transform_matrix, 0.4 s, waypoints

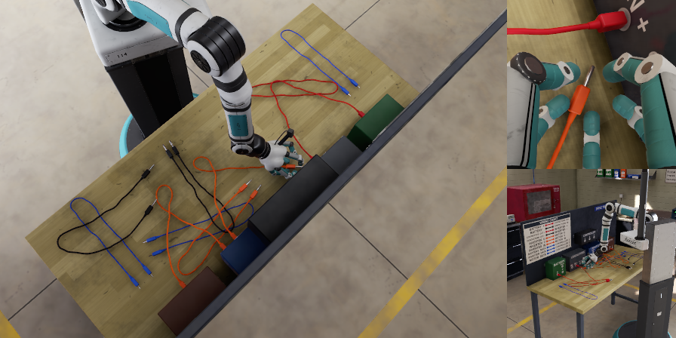R 526 351 37, 31 63 -71, 75 -62 -21, 45, tips 0 -31 146, 29 -10 146, 18 25 147, -18 25 147, -29 -10 147. Base. Camera 868 15 1351, -27 15 -95, 37 93 4
matrix: 0.579 0.752 0.314 0.526 0.470 -0.623 0.625 0.351 0.666 -0.214 -0.715 0.037; gripper: 0.045; thumb: 0.000 -0.031 0.146; index: 0.029 -0.010 0.146; middle: 0.018 0.025 0.147; ring: -0.018 0.025 0.147; little: -0.029 -0.010 0.147
base: 0.000 0.000 0.000

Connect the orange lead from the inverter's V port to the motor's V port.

matrix: 0.579 0.752 0.315 0.526 0.470 -0.624 0.624 0.351 0.666 -0.213 -0.715 0.028; gripper: 0.046; index: 0.029 -0.009 0.146; middle: 0.019 0.025 0.147
